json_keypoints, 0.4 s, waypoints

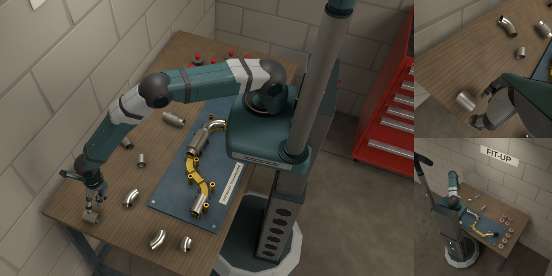R 568 362 932, 7 60 -80, -10 -79 -60, 29, tips 15 17 124, 15 77 126, 6 44 74. Base. Camera 14 849 2162, 16 -58 -80, -96 -27 0
{"arm": {"points": [559.3, 290.6, 1028.2, 570.0, 381.4, 946.7, 565.2, 342.7, 917.5], "thumb": [15.0, 16.8, 124.2], "index": [15.3, 77.1, 125.5], "middle": [6.4, 43.8, 74.1]}, "base": [0.0, 0.0, 0.000]}

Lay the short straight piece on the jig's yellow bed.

{"arm": {"points": [558.5, 297.1, 1028.1, 569.8, 388.0, 946.8, 564.7, 348.9, 917.2], "thumb": [15.2, 16.9, 124.4], "index": [15.4, 77.3, 125.5], "middle": [6.4, 43.9, 74.3]}, "base": [0.0, 0.0, 0.001]}
